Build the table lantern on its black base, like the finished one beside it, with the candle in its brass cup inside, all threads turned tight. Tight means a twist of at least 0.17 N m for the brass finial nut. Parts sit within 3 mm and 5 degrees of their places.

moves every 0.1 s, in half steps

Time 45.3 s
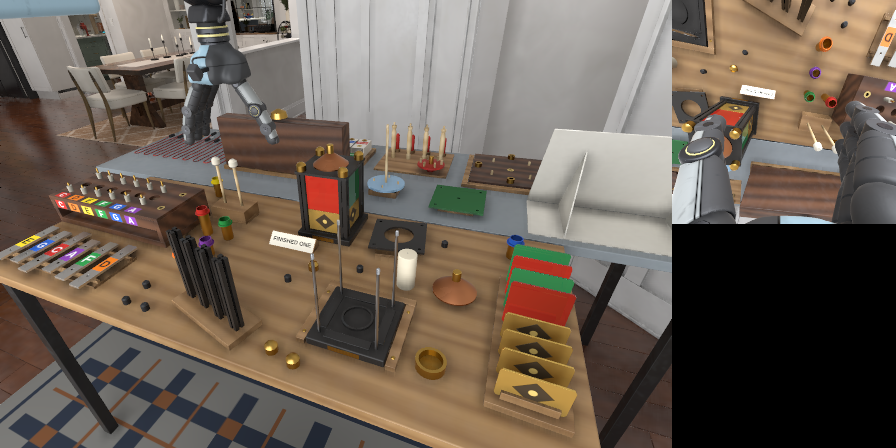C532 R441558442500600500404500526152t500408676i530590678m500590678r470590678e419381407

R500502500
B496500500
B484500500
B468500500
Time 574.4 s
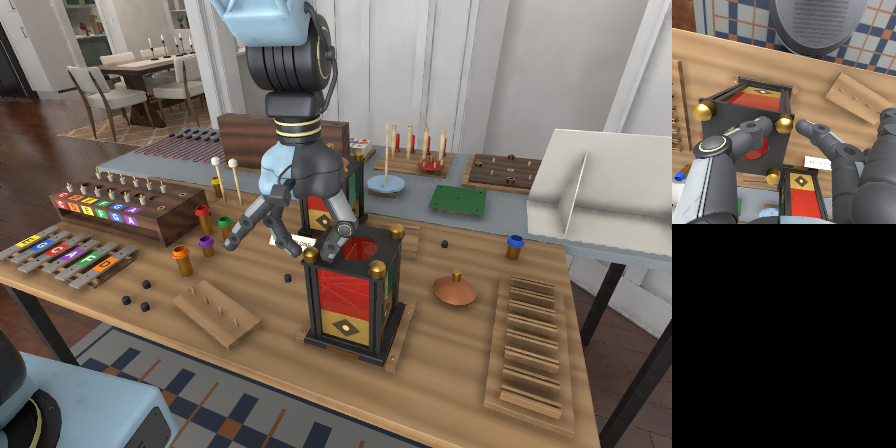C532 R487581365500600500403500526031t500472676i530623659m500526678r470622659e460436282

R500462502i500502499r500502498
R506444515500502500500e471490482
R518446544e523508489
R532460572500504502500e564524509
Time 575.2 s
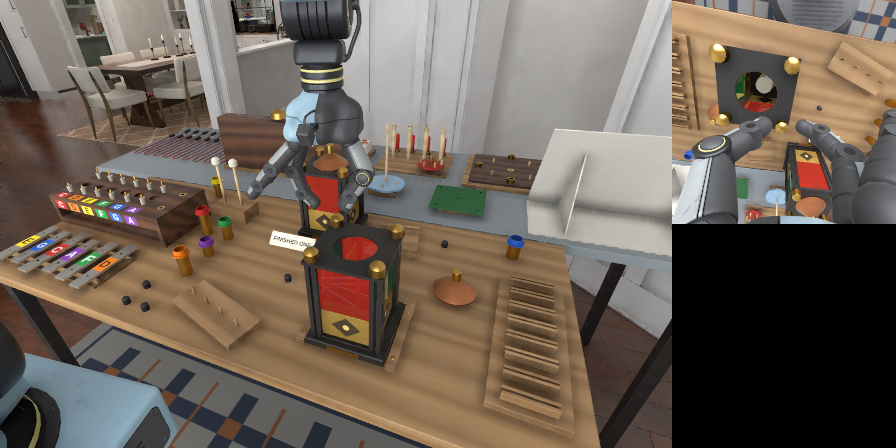C532 R495570385500600500404500529031t500471676i530624657m500526678r470625657e476444286

R516538540
R505530520
R503516506502500498500
R502502500
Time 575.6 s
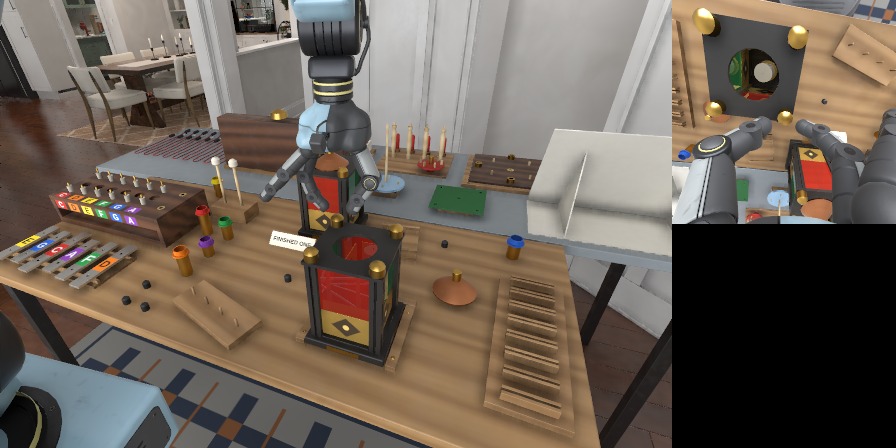C532 R498575390499600500405499530031t500471676i530624657m500526678r470625657e481447293

hold
hold
R498518502
R496530503
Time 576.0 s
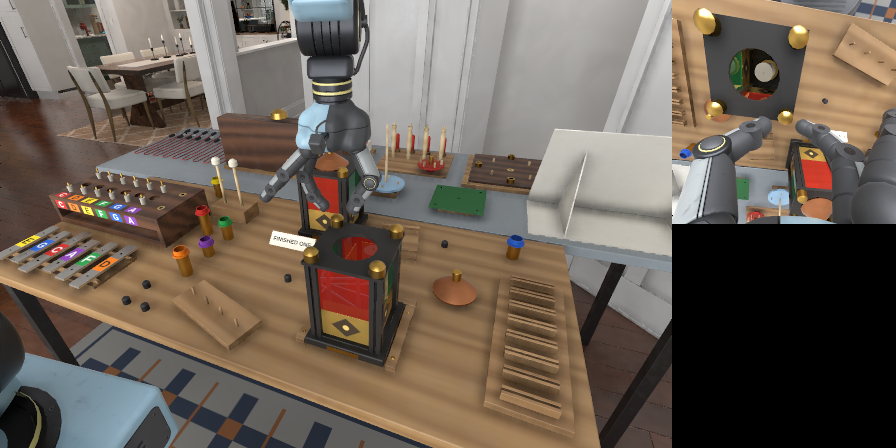C532 R498575390500600500405500530031t500471676i530624657m500526678r470625657e481447293

R496538503
R500532500
R500520500
hold
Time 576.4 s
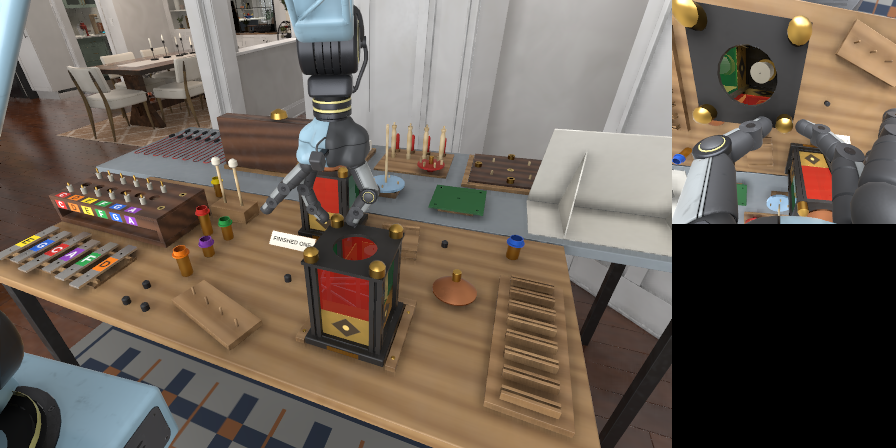C532 R497581390500600500405500530031t500471676i530624657m500526678r470625657e484449295

hold
hold
Rt500503500m500497500
Rt500506500m500493500
Rt500510500m500490500
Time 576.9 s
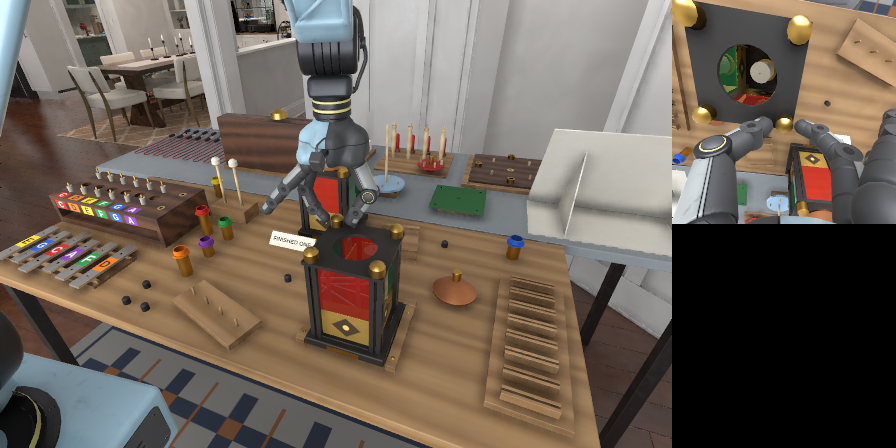C532 R497581391500600500405500530026t500473676i530624657m500523678r470625657e484449295

Rt500501500m500499500
Rt500506497i500497502m500489495r500498501
Rt500515493i500494505m500473487r500495504
Rt500525489i500492506m500461479r500493506
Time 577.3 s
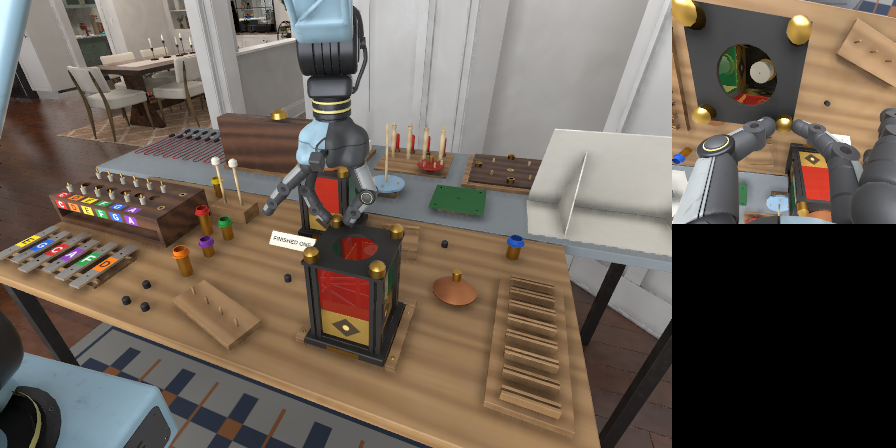C532 R497581391500600500405500530019t500477675i530621660m500520677r470622659e484449295

Ri500492506r500492506
Rt500524489i500492506m500462480r500492506
Ri500492505r500492506
Ri500492505r500492505
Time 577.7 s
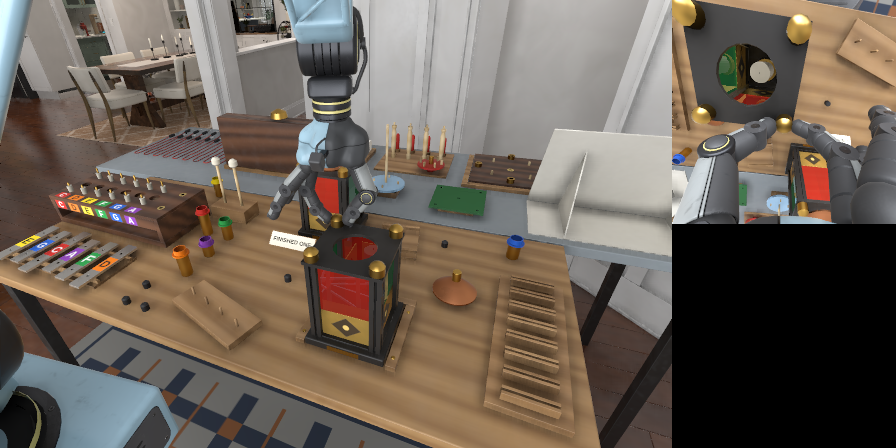C532 R497582391500600500405500530018t500478674i530613666m500519677r470614666e484449295

Ri500492505r500492505
Ri500492505r500492505
R500500498500504500500i500492505r500492505
R500500498500520500500i500491504r500492504
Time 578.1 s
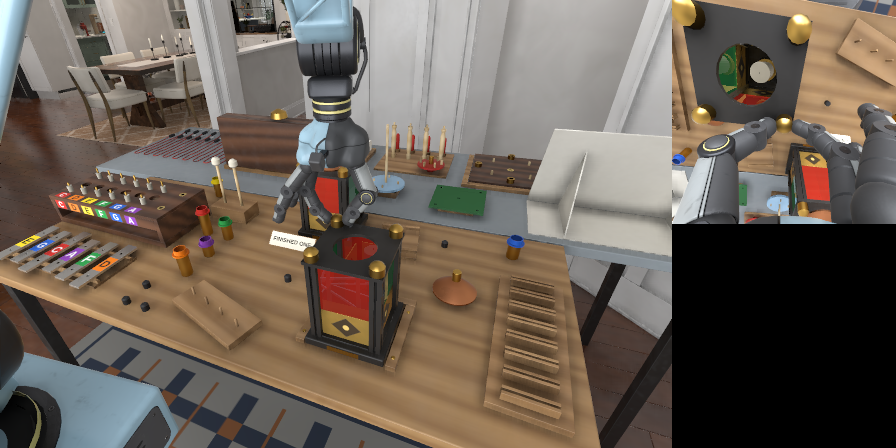C532 R497582391500600500405500531018t500478674i530602673m500519677r470603673e484449295

R500500500500538500500
R500500500500548500500
R500498500500552500500i500499501r500497501
R498498498500552500500
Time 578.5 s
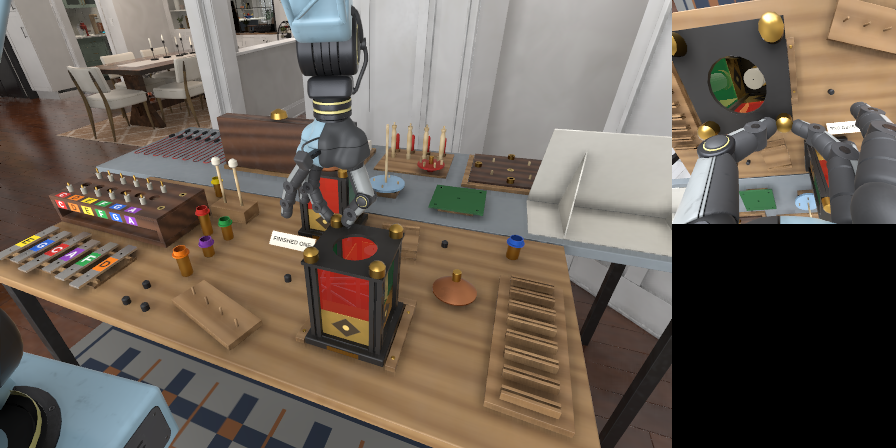C532 R498582391500600500418500557017t500479674i530595676m500519677r470597675e479446298

R497498496500548500500
R495498497500532502500
Re495498495
hold
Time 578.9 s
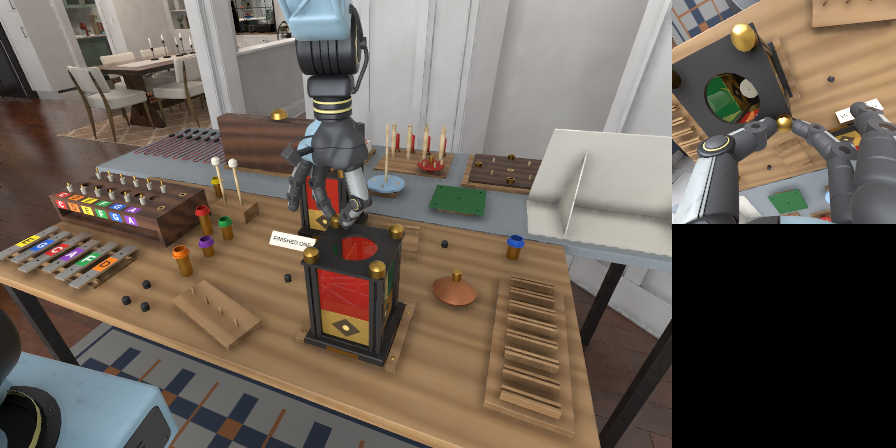C532 R497581391500600500433500574017t500479674i530595676m500519677r470595676e476445300

R498500498500502500500
hold
hold
R498500498502520500500
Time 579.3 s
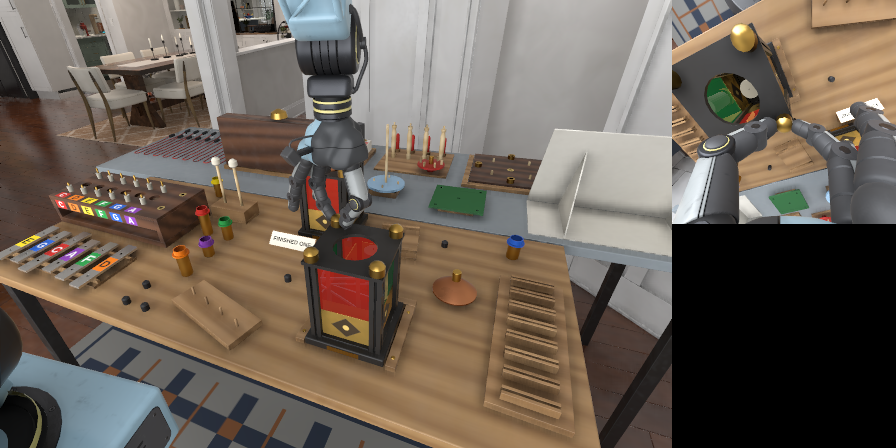C532 R497581391500600500433500574017t500479674i530595676m500520677r470595676e476445300

R498500500502540500500
R498500500500550500500
R498502500500548502500
R496502499500534502500
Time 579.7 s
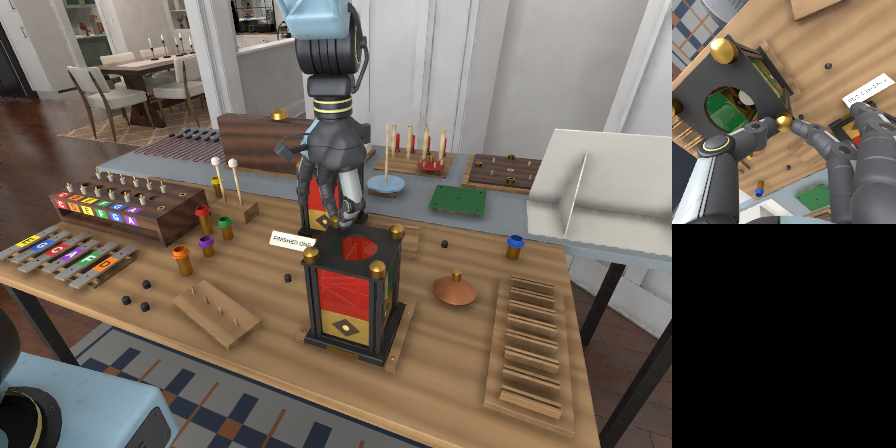C532 R498581391500600500456500590016t500479674i530595676m500519677r470595676e472443302

hold
hold
hold
R500502500500500500500
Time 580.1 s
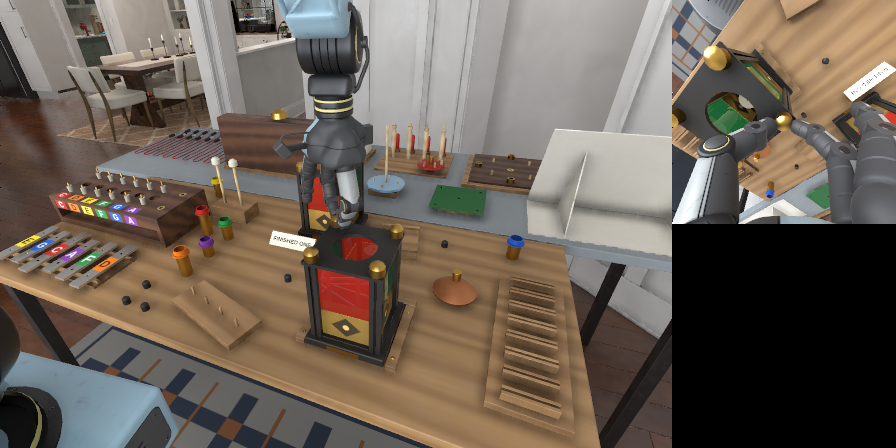C532 R498581391500600500463500593016t500479674i530595676m500519677r470595676e471443302

hold
hold
hold
R500502500
hold
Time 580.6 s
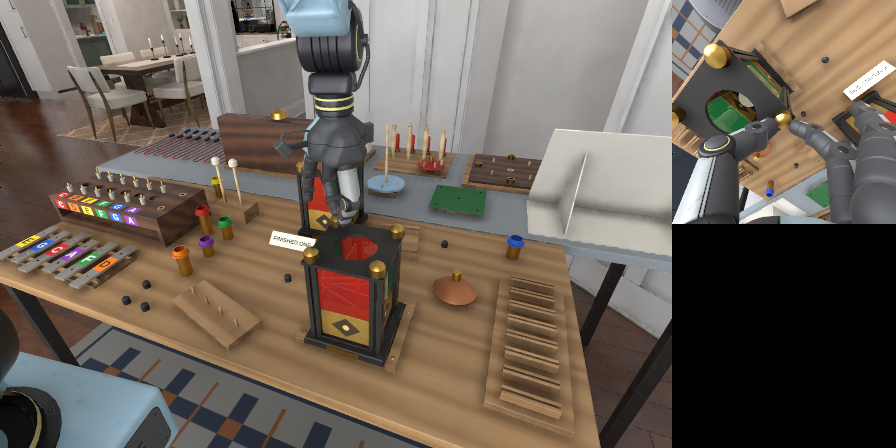C532 R499580391501600501463500593008t500482673i530595676m500513675r470595676e471442302

Rt500517493m500473486
hold
Rt500516494i500501499r500501500
Rt500508497i500501500m500486494
Rt500500499i500500501m500499500r500499500
Rt500499500i500499500m500501500r500499500
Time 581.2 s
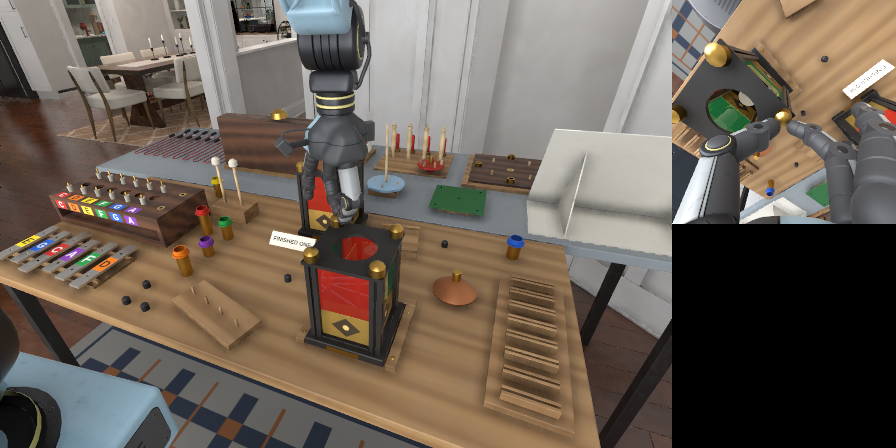C532 R499580391500600501463499593008t500483673i530596676m500514675r470596676e471442302

hold
Rt500499500
Ri500501500m500501500
Rt500495500m500504500
hold
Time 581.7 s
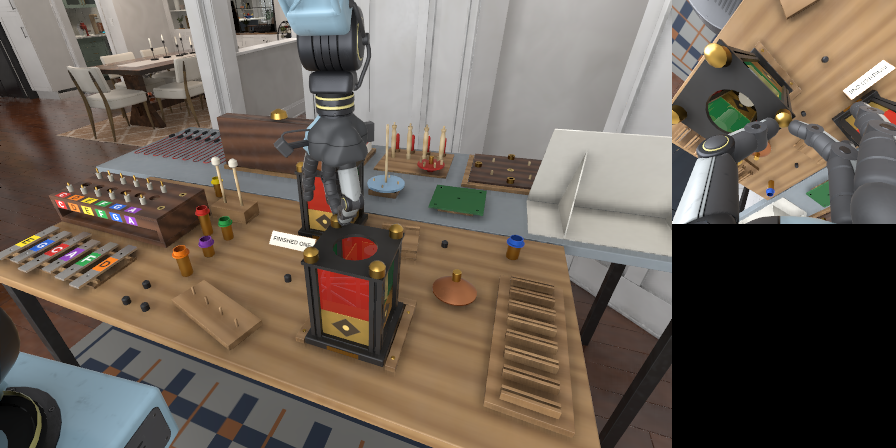C532 R498580391500600500463500593013t500480672i530595676m500517675r470595676e471443302

Rt500496501m500503501
Rt500497501
hold
Rt500499500
R498504498t500501500
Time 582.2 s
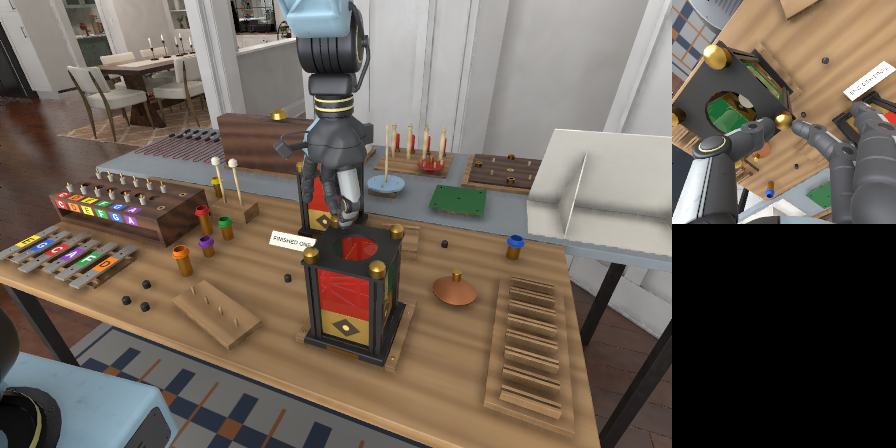C532 R498581391500600500463500593021t500476673i530595676m500520676r470595676e472443302

R493504497t500502499
R493502497t500503499m500499499
R496500499m500498499
R498496500t500503500m500497499
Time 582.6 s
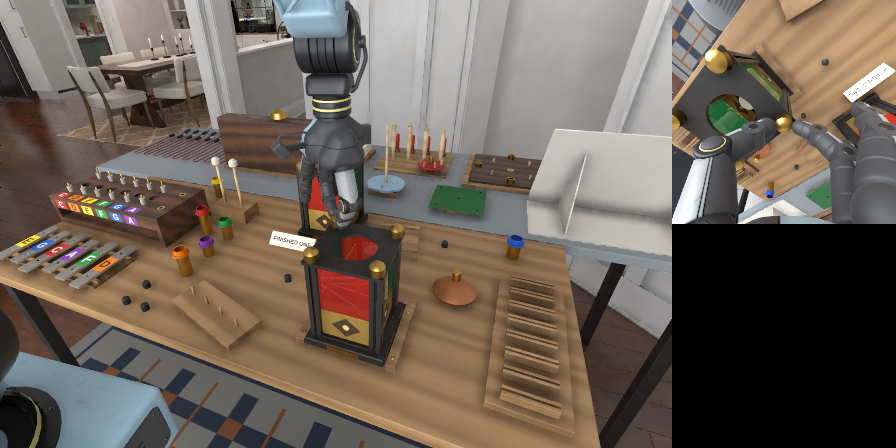C532 R497581390500600500463500593020t500477673i530595676m500521676r470595676e471442302

R500490500m500497499
R500482500t500503500m500496499
R500476500m500498500
R500480500500480500500t500497501i500514492m500504501r500514493
